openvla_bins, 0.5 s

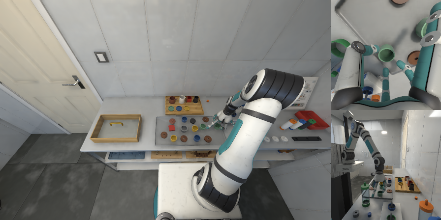R 435 113 890, 0 64 77, -7 -77 64, 59, tips 0 -38 146, 113 -37 129, 22 31 147, -22 30 146, -111 -36 131. Base. Camera 821, 0 -64 -77

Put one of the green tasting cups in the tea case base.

127 134 135 128 128 128 95 128 128 128 128 128 128 128 128 128 128 128 128 128 128 128 128 128 128
